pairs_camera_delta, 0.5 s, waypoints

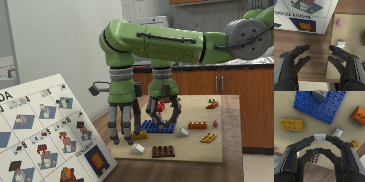R 91 104 951, 7 98 20, 98 -11 17, 25, tips 19 -18 146, 18 23 147, -18 4 142, -18 -6 142. L -26 115 777, 8 98 20, 25 -22 94, 50, tips 18 33 146, 18 -33 146, -18 -33 146, -18 33 146. Base. Camera 366, -8 -98 -20

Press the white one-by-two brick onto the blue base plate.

R: position x=+21 y=-34 z=+84 rotation rx=-3.6 ry=-48.4 rz=-10.3 grip=-15 thumb thumb_x=+0 thumb_y=+27 thumb_z=-13 index index_x=+0 index_y=-40 index_z=-20 middle middle_x=+0 middle_y=-21 middle_z=-13 ring ring_x=+0 ring_y=+21 ring_z=-12 | L: position x=+0 y=-1 z=+1 rotation rx=-0.1 ry=+0.7 rz=+0.2 grip=+1 index index_x=+0 index_y=+0 index_z=+0 middle middle_x=+0 middle_y=+0 middle_z=+0 ring ring_x=+0 ring_y=+0 ring_z=+0 | base forward=+0 left=+0 turn_left=+0.0
